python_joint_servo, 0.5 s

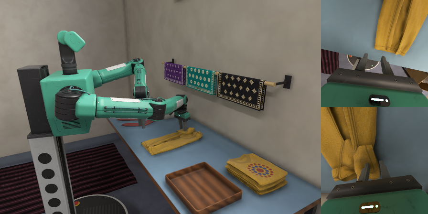R joints 79 -5 -91 50 -102 78 -149, 712 101 37, 10 4 -99, -42 91 -1, 30. L joints 102 20 -107 121 94 -73 116, 416 18 128, -2 0 -100, 31 -95 0, 40. Torso joints 609. Base. Camera 278 -1190 637, 20 93 -31, 98 -22 -3
right.servo_j([1.382, -0.084, -1.586, 0.864, -1.779, 1.363, -2.603])
right.gripper.move(0.030)
left.servo_j([1.783, 0.357, -1.872, 2.107, 1.642, -1.272, 2.027])
left.gripper.move(0.040)
torso.move(0.609)
base.move(0.000, 0.000, 0.000)

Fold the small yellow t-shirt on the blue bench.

right.servo_j([1.379, -0.072, -1.586, 0.868, -1.778, 1.357, -2.604])
right.gripper.move(0.018)
